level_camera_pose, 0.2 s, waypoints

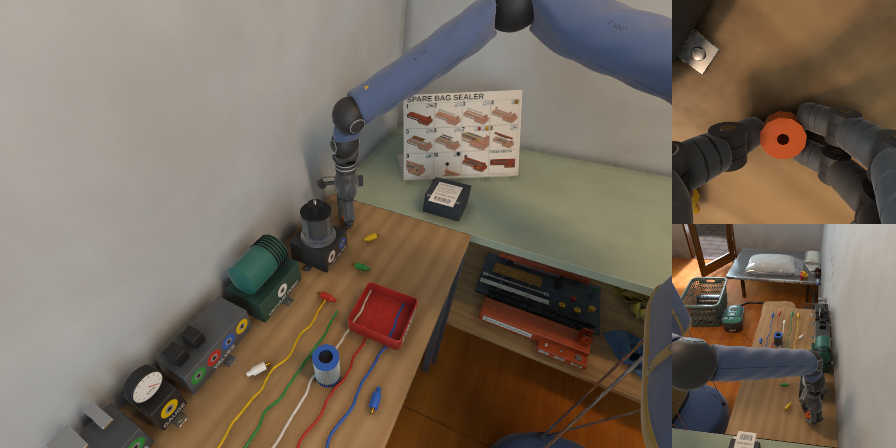R 5 704 863, 0 100 0, -9 0 100, 21, tips 0 -25 176, 15 19 177, -15 17 177. Camera 725, -3 64 76, 100 5 0
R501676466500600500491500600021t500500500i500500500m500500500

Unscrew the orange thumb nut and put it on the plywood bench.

R501677466500600500491500600022t500498500i500502501m500502500
